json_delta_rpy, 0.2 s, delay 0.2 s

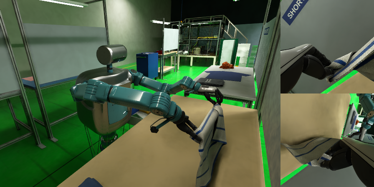R 750 -162 1058, 78 7 -62, -28 93 -24, 0, tips 16 39 125, 22 54 126, 4 49 126. L 749 226 1061, 57 7 -82, -81 -10 -57, 0, tips 15 -39 124, 22 -53 126, 5 -54 124. Base. Camera 876 -701 1435, -57 75 -34, 80 59 -3

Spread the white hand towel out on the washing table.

{"right": {"position": {"x": -19.6, "y": 0.5, "z": -17.7}, "rotation": {"roll": -0.1, "pitch": 1.9, "yaw": -0.3}}, "left": {"position": {"x": -20.4, "y": 0.4, "z": -17.1}, "rotation": {"roll": 0.0, "pitch": 1.2, "yaw": 0.6}}}
